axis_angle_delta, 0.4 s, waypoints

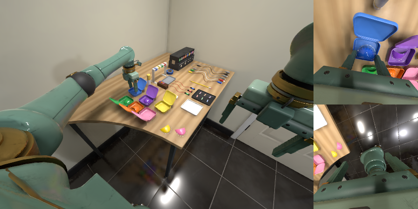R 428 -76 237, 0 0 -100, -28 -96 0, 110. L 615 481 46, 0 -3 -100, -29 -96 3, 54. Camera 188 42 478, 61 37 -70, 52 -86 0

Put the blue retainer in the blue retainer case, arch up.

right position: 0.0 0.0 0.0
left position: 0.1 0.0 -1.1; rotation: -0.96 0.28 -0.01 3.2; gripper: 5.1
